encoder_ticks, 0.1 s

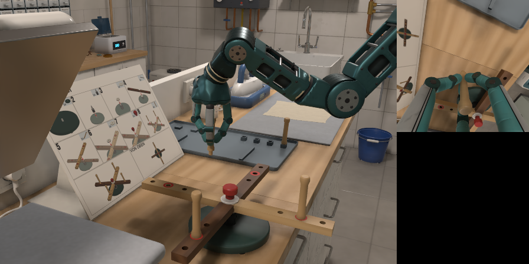R joints -54 33 90 -25 -90 -148, 417 381 131, 0 -1 -100, -97 -24 0, 8, tips 0 -11 151, 11 7 152, -12 7 152. Torso joints 742. Base. Camera -286 1013 481, 72 -61 -33, -64 -77 1
1437,2422,3074,1769,1020,366,8,0,-11,151,11,7,152,-12,7,152,742,0,0,2048

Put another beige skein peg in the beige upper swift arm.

1382,2493,2950,1769,1068,393,0,0,-2,147,-1,-1,144,1,-1,144,742,0,0,2048
